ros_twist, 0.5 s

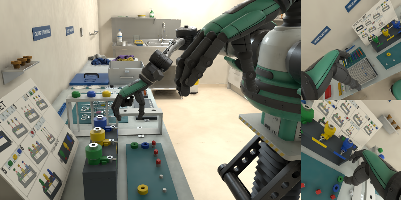R 454 -162 146, 1 -1 -100, 100 -3 1, 57, tips 15 11 125, 24 83 125, 6 83 125, -10 41 66, -21 40 59. L 324 275 378, 0 0 -100, -100 0 0, 96, tips 15 12 123, 21 -106 124, 4 -106 125, -13 -107 122, -28 -104 102. Base. Camera 476 653 483, -11 -94 -32, -99 11 2

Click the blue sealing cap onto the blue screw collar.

right_twist: {linear: {x: -0.060, y: -0.030, z: -0.047}, angular: {x: -0.01, y: 0.00, z: 1.09}}
right_gripper: {position: 0.057}
right_thumb: {thumb_x: 0.000, thumb_y: 0.000, thumb_z: 0.000}
right_index: {index_x: 0.000, index_y: 0.000, index_z: 0.000}
right_middle: {middle_x: 0.000, middle_y: 0.000, middle_z: 0.000}
right_ring: {ring_x: 0.000, ring_y: 0.000, ring_z: 0.000}
right_little: {little_x: 0.000, little_y: 0.000, little_z: 0.000}
left_twist: {linear: {x: 0.000, y: 0.000, z: 0.000}, angular: {x: 0.00, y: 0.00, z: 0.00}}
left_gripper: {position: 0.096}
left_thumb: {thumb_x: 0.000, thumb_y: 0.000, thumb_z: 0.000}
left_index: {index_x: 0.000, index_y: 0.000, index_z: 0.000}
left_middle: {middle_x: 0.000, middle_y: 0.000, middle_z: 0.000}
left_ring: {ring_x: 0.000, ring_y: 0.000, ring_z: 0.000}
left_little: {little_x: 0.000, little_y: 0.000, little_z: 0.000}
cmd_vel: {linear: {x: 0.000, y: 0.000}, angular: {z: 0.000}}
